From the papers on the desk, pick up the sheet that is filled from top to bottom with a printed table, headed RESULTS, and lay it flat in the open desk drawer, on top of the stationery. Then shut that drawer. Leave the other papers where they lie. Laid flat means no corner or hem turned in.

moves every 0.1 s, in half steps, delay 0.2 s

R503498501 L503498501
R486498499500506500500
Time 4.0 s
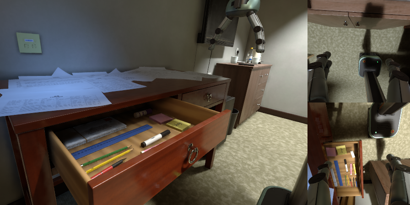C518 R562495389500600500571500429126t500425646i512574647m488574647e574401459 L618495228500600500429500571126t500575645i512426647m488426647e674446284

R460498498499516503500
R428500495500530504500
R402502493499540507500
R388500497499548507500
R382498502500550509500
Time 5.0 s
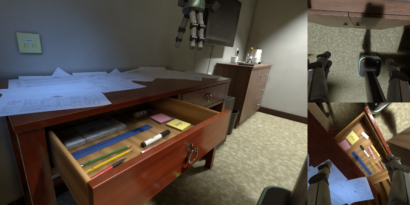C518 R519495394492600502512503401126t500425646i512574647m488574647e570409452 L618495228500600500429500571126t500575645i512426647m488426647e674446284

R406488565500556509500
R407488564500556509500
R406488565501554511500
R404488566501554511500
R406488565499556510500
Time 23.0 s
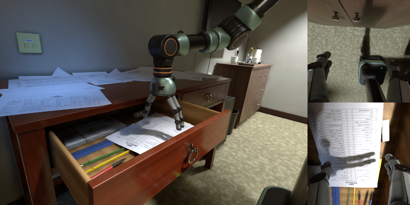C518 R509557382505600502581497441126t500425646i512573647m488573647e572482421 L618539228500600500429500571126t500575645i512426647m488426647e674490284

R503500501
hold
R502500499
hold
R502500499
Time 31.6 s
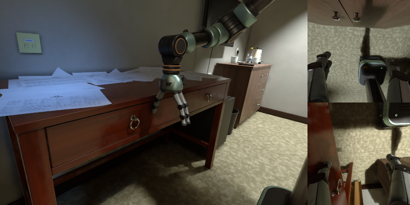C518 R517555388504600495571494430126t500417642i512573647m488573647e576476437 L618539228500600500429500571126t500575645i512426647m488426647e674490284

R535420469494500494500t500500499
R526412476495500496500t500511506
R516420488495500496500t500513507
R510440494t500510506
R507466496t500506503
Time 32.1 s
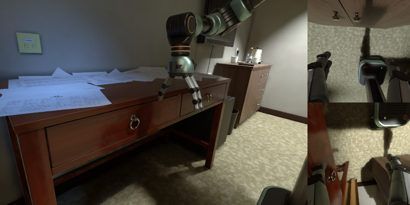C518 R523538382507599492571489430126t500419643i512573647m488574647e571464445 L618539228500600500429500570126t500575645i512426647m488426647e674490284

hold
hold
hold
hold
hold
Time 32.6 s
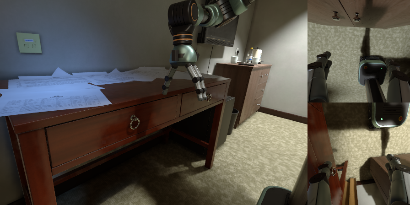C518 R523534382508599491570488430126t500425646i512573647m488573647e569460447 L618539228500600500429500570126t500575645i512426647m488426647e674490284

hold
hold
hold
hold
hold
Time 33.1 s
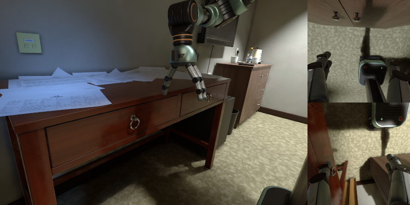C518 R523534382508599491570488430126t500425646i512573647m488574647e569460447 L618539228500600500429500570126t500575645i512426647m488426647e674490284

done
